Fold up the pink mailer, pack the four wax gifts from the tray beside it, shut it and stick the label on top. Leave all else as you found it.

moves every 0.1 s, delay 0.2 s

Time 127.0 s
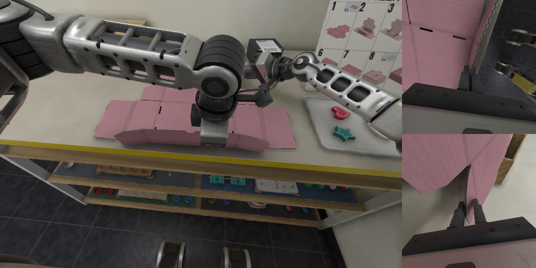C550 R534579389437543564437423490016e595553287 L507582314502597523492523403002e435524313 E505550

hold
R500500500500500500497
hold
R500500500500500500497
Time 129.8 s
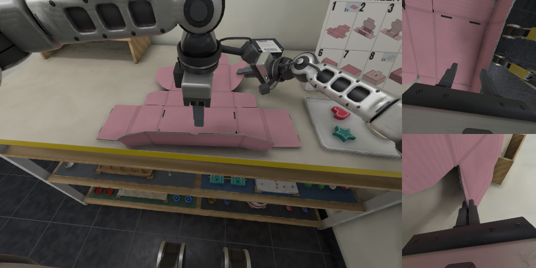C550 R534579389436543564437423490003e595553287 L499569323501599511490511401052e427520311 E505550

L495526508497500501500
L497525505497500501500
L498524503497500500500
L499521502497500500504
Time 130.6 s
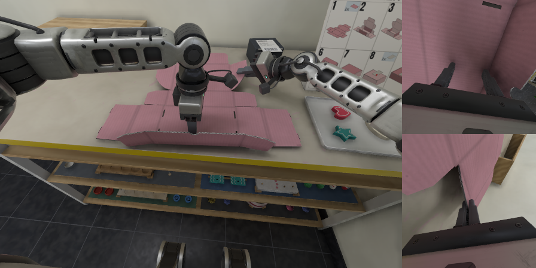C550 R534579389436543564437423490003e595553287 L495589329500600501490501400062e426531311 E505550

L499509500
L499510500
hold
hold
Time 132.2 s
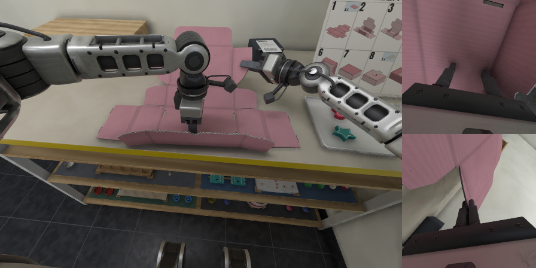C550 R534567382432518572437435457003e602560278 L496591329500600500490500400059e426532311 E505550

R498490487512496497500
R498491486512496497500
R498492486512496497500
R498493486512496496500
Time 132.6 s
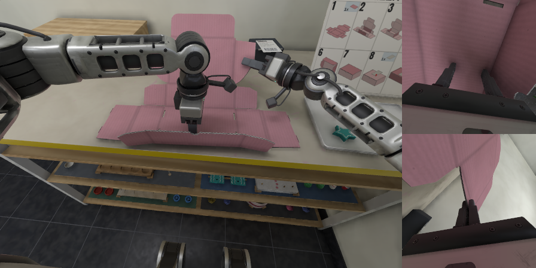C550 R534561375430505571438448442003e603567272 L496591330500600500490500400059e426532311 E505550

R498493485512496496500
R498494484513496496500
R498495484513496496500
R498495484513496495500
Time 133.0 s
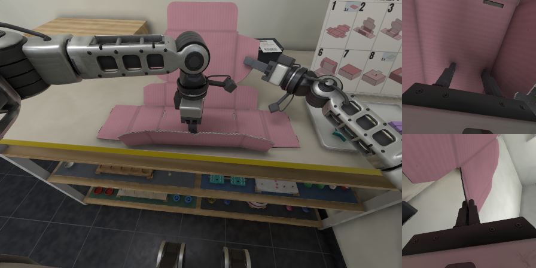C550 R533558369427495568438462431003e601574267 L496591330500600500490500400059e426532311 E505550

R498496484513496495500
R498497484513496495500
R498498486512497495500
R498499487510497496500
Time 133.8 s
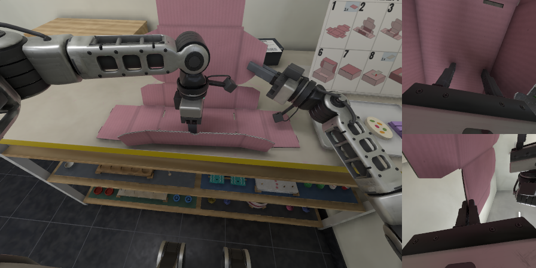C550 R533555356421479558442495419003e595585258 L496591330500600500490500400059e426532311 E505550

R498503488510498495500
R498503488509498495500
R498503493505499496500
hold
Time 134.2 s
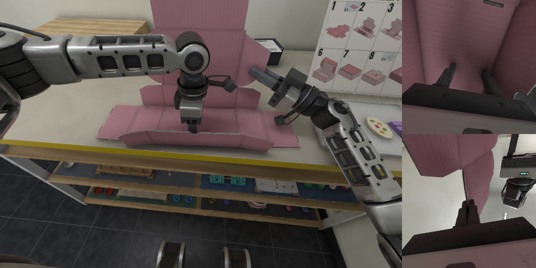C550 R532555350419475552444510418004e593589254 L496591330500600500490500400059e426532311 E505550

hold
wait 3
Re509494503
Re520485504
Re526479504
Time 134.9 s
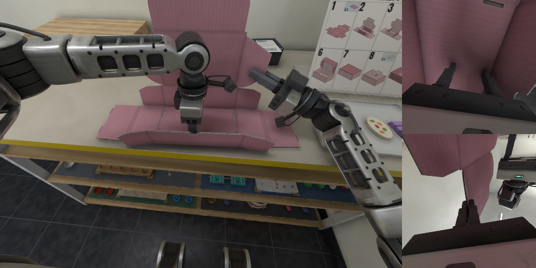C550 R532555350418475552444511418003e594588254 L495591330500600500490500400059e426532311 E505550

Re525477505
Re522477506
Re520477506
Re518477507
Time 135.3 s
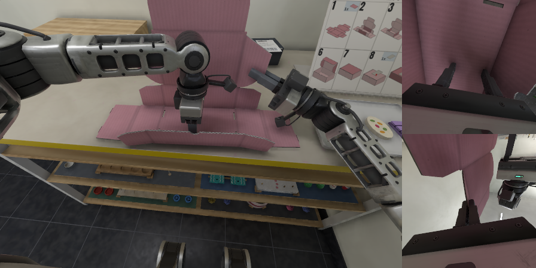C550 R532555350418475552444511418003e603580255 L495590330500600500490500400059e426532311 E505550

Re516478507
Re514478507
Re513478507
Re511478507
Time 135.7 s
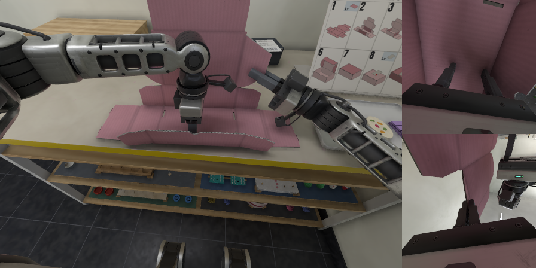C550 R532555350418475552444511418003e610571257 L495590330500600500490500400059e426532311 E505550

Re510478508
Re509478508
hold
Re503491504
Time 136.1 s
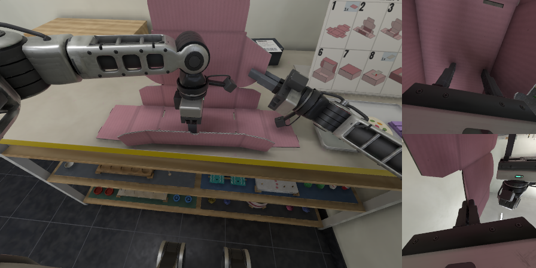C550 R532555350418475552444511418003e613565259 L495591330500600500490500400059e426532311 E505550

hold
hold
hold
R499502508495498497500
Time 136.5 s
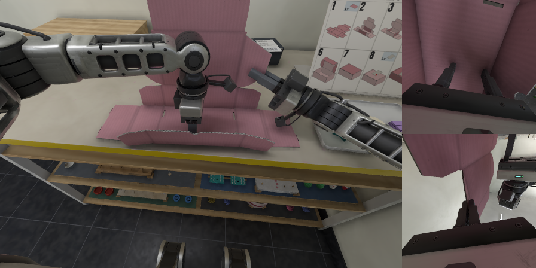C550 R532555350418475552444511418003e615562260 L495590330500600500490500400059e426532311 E505550

R500503514490497495500
R500503517488496495500
R501504516487496495500
R501505516487497495500
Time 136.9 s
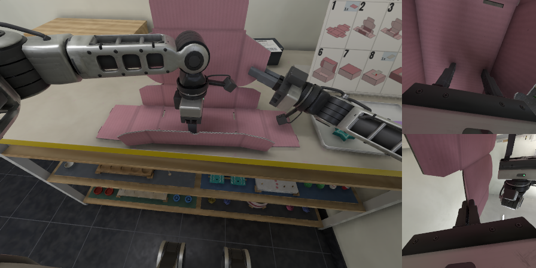C550 R532555353416482551447505415004e615555265 L495590330500600500491500400059e426532311 E505550

R501505516488497494500
R501506516488496494500
R501506516488496495500
R501507515488496495500
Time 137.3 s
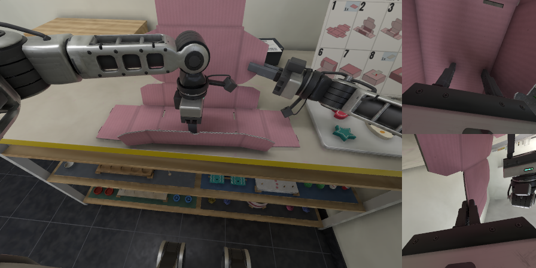C550 R533556359412495548452492412004e614546271 L496590330500600500490500400059e426532311 E505550

R501507514489496495500
R501506509494498496500
hold
R500502501500500498500
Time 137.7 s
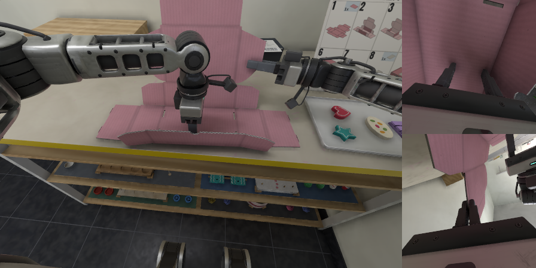C550 R533557364410506543457480412004e612541276 L496590330500600500490500400059e426532311 E505550

hold
hold
L499501499
L498494499
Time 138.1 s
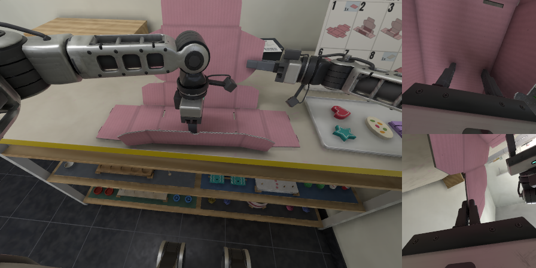C550 R533558365410508542457478412004e611540277 L496590330500600500490500400059e426532311 E505550

L492489500500500500500
R501502500501500499500 L484488502
L478492504500499500500e480493494
R500502500 L474494505500499500504
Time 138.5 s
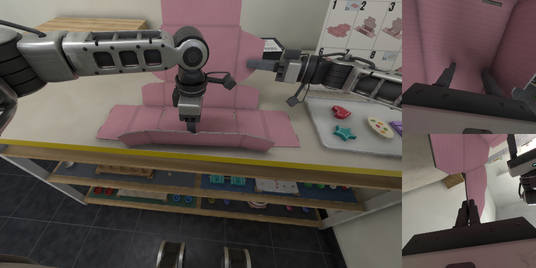C550 R533558365410508542457478412004e611540277 L493587329500600500490500400059e422530310 E505550

L471495505
L468495505500500500511
L466496505
L464497506500499500511
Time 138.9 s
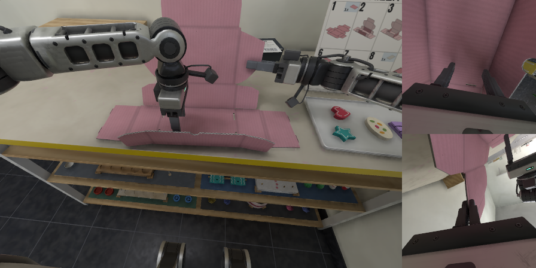C550 R533558365410508542457478412004e611540277 L481585331500600500491500400074e412529306 E505550

L462499506
L461500507500499501511e476497483
L462501506
L464501506500500500511
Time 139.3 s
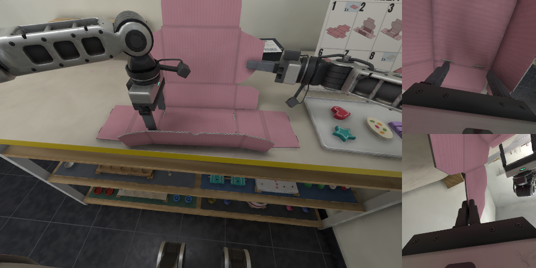C550 R533558365410508542457478412004e611540277 L465584334500600500492500400096e400529299 E505550

L465503506
L466506506500499500500
L469507506
L472508506
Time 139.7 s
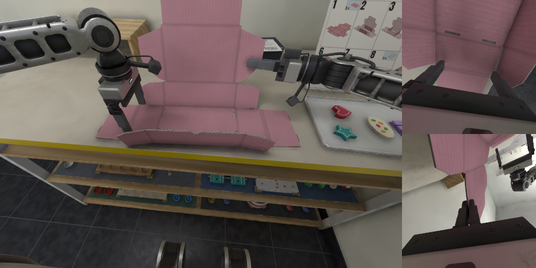C550 R533557365410508542457478412004e611539277 L450584336500600500493500400107e391529291 E505550

L477509505
L483511503
L491511502500499501500
L497511501
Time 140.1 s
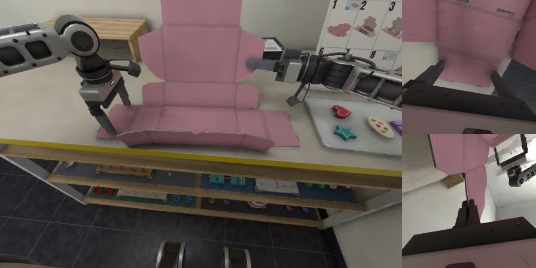C550 R533557365410508542457478412004e611540277 L439587338500600500493500400107e388530288 E505550

L500510500e501499501
L500510500
L500511500
hold
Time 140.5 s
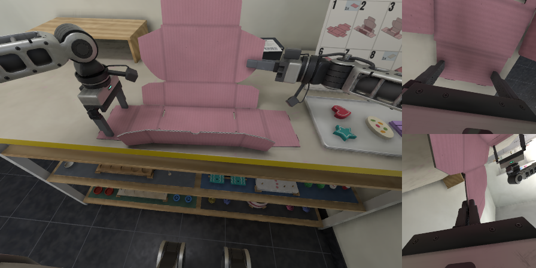C550 R533559365410508542457478412004e611540277 L437591339500600500494500400108e387531287 E505550

hold
R500500496506498499504
R500498491511496499500
R500498488512496499500
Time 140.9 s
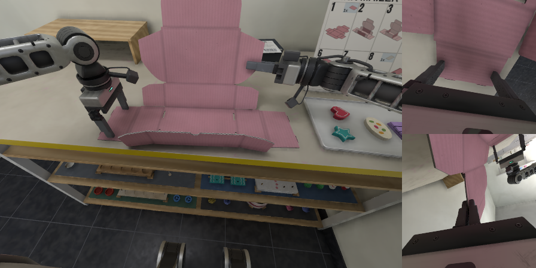C550 R533558364409506542458481411004e611541277 L437591339500600500494500400108e387531288 E505550

R500498488513496498500
R500499488513495498500
R500499489513495497500
R500500489513495497500
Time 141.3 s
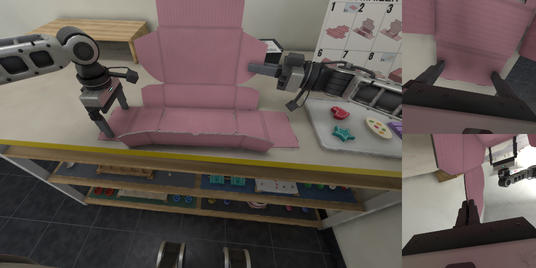C550 R533557358407499536464497407003e612545274 L437591339500600500494500400108e387531288 E505550

R500500489513496497500
R500500489513496497500
R500501488513496497500e504500497
R500501488513496497500
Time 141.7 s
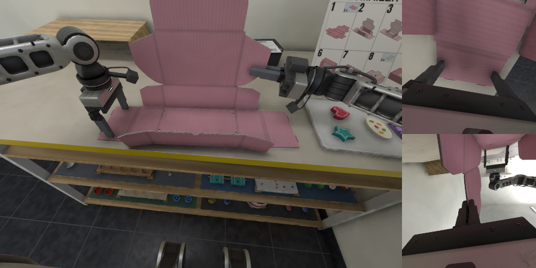C550 R533557353404495529471514406003e613547272 L437591339500600500494500400108e387531287 E505550

R500502488513495496500
R500502489513495496500
R500503489512496496500
R500504490512496496500
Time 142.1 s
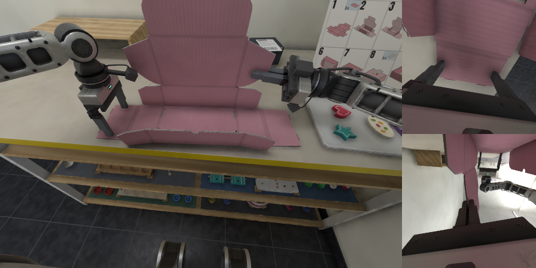C550 R533556348403494522477530407003e614546271 L437590339500600500494500400108e387531287 E505550

R500504490513495495500
R499504490513495495500
R499504490513496495500
R499505490512496495500
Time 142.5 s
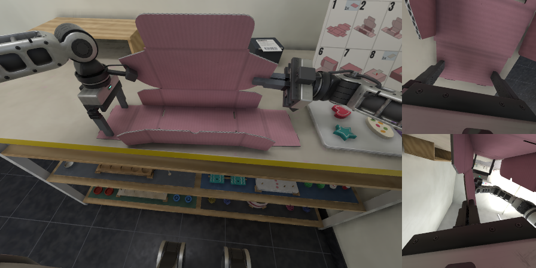C550 R532557342401495512487549414003e615548270 L437590339500600500494500400108e387531287 E505550

R500506490512496495500
R500507491513496495500
R500507492513497495500
R500507492513497495500
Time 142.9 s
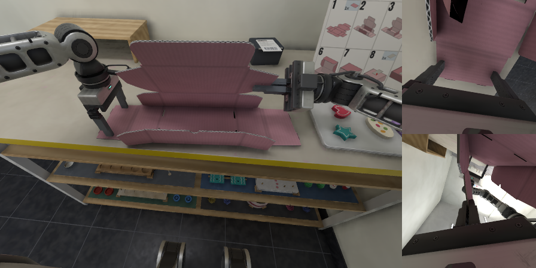C550 R532559337400499505496564423003e615548269 L437590339500600500494500400108e387531287 E505550

R500508491513497494500e504495496
R501508491513498494500
R501509491513498495500
R500509491512498495500
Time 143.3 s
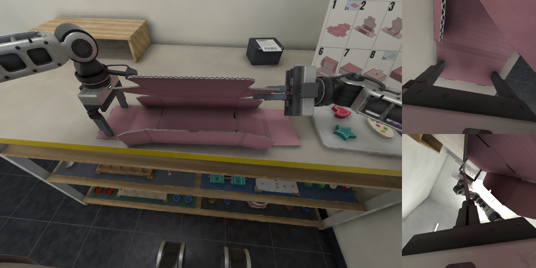C550 R532562332400506500504577437003e616547267 L437590339500600500494500400108e387531287 E505550

R500509492513498495500
R500509492514498495500
R500511491514499495500
R499512491514499495500
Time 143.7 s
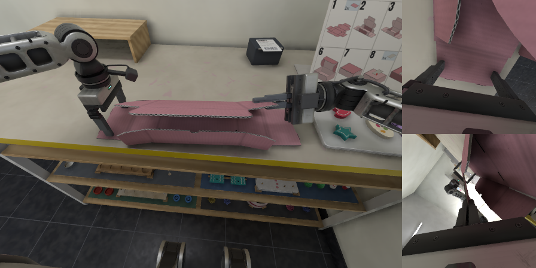C550 R532566328401513498512587452003e618547265 L437590339500600500494500400108e387531287 E505550

R500511493513499495500
R499507496508499496504
hold
hold
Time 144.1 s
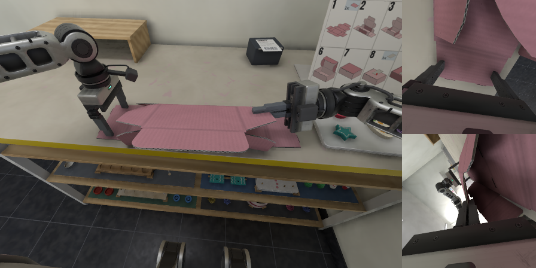C550 R531570324402519500518593468003e619548262 L437590339500600500493500400108e387531287 E505550

hold
hold
hold
R499502499501500499500
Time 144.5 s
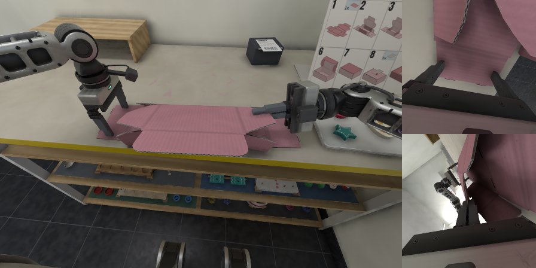C550 R531570324402519500519593468002e619548262 L437590339500600500493500400108e387531287 E505550

R499504497501499498500
R499505496500499497500
R499505496499499497500
hold
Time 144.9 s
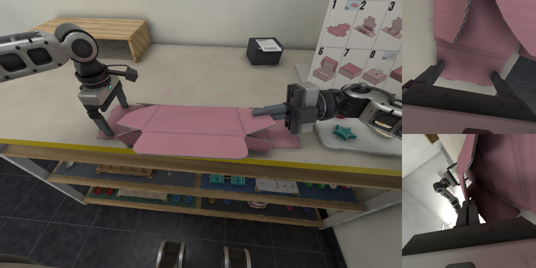C550 R532571324402521500520593469002e619547262 L437590339500600500493500400108e387531287 E505550

hold
hold
R499502500
R499498503494500501500
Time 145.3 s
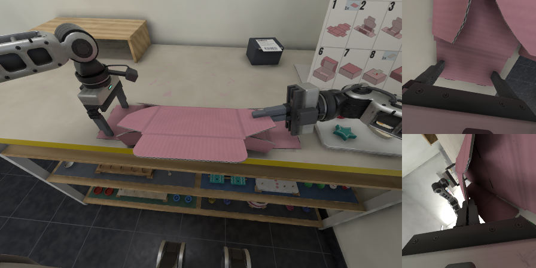C550 R531571323402522500521593469002e620547261 L437590339500600500493500400108e387531287 E505550

R499492507490500504500
R500489510489501506500
R500488511489502506500e496497507
R500488512487502505500
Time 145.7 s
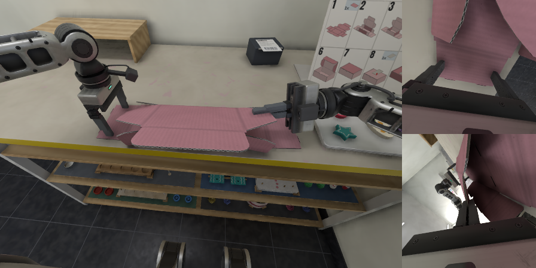C550 R532568325401517498516589458002e619547263 L437590339500600500493500400108e387531287 E505550

R500488513485502504500
R501489514485502504500
R500489515485502504500
R500490515485503504500
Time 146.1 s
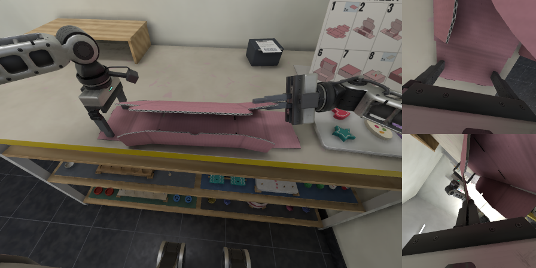C550 R532564330401510499509579439002e617547266 L437591339500600500493500400108e387531287 E505550

R500491515485503504500
R500492516485503504500
R500493515484502503500
R500494514485502503500
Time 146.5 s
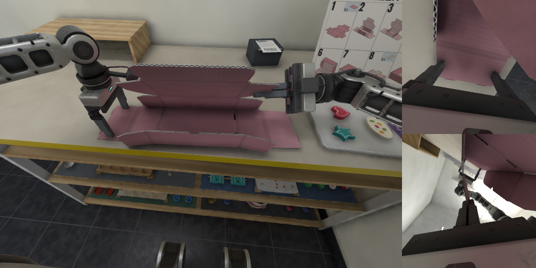C550 R532560336400505501502562422002e615547270 L437591339500600500493500400108e387531287 E505550

R500495515486502502500
R500495515486502502500
R499496516486502502500
R500497517486502502500e493495511
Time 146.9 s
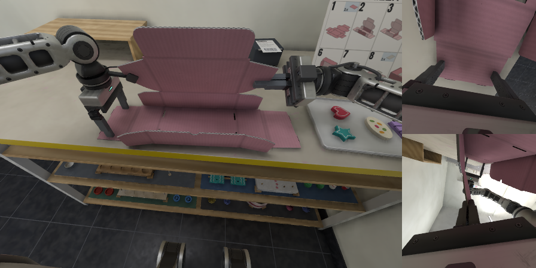C550 R533557341400502503499545411002e613546273 L437591339500600500493500400108e387531287 E505550

R500497517486501502500
R500498516485501502500
R500498515485502502500
R500499516486502502500
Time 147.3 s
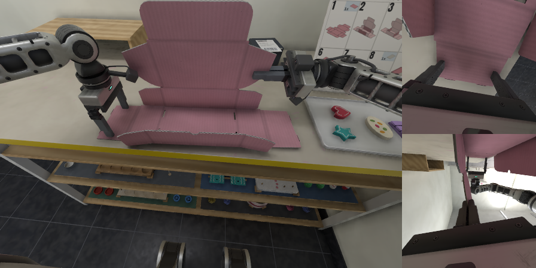C550 R533555349400501505495522403002e609544278 L437590339500600500493500400108e387531287 E505550

R500499516486502502500
R500500516485502502500
R500501516485502502500
R500502516485502501500
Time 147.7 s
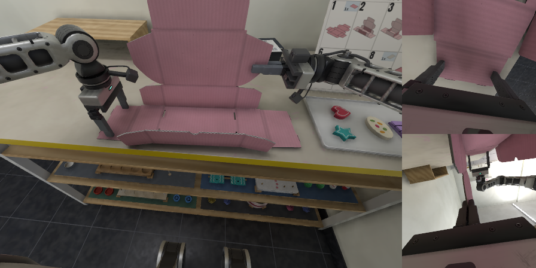C550 R533555355400501508492500400002e605543282 L437590339500600500493500400108e387531287 E505550

R500503515486502501540
R500503510491501501540
R500502504497500501527
R499501501500500500500
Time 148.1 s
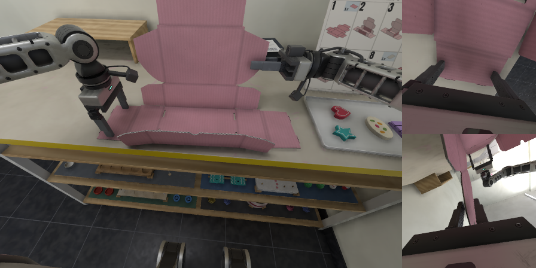C550 R534556360400501510490481402042e602542286 L437590339500600500493500400108e387531287 E505550

hold
hold
hold
hold
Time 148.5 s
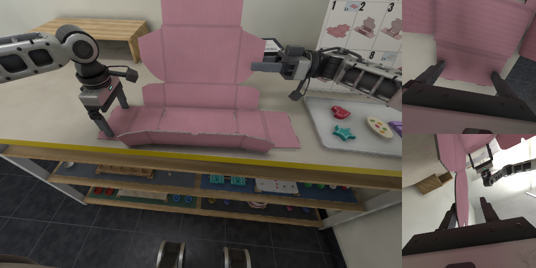C550 R534556360400501510490481402050e601542286 L437590339500600500493500400108e387531287 E505550

hold
hold
R499502502
R499502503
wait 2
R500501501
R501501501
R509501500
R517500499
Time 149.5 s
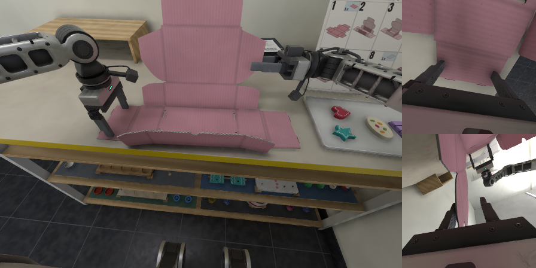C550 R534556361400501510490481402050e601543286 L437590339500600500493500400108e387531287 E505550

R521500499
R521501498
R521501499e505496496
R520501499500500499496
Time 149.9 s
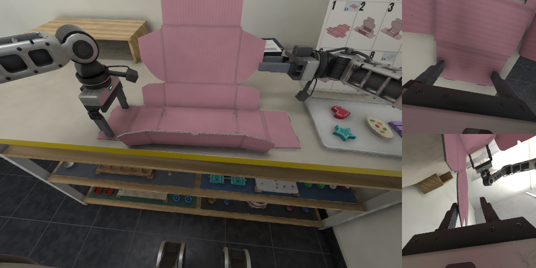C550 R541556360400501510490481402050e603542284 L437590339500600500493500400108e387531287 E505550

R516503500501499494500
R511508500501498489488
R508512501502498487500
R507515501503498487488
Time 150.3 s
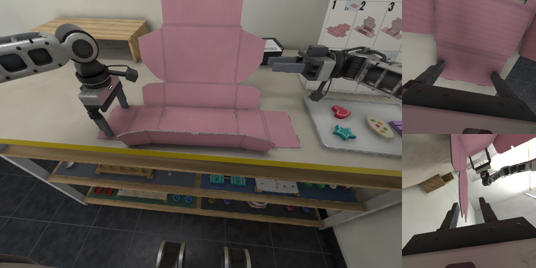C550 R548556359401504509490482402046e605540283 L437590339500600500493500400108e387531287 E505550

R507519501502498487500
R505520501502498487488
R504521501502498486500
R503521502503498486490
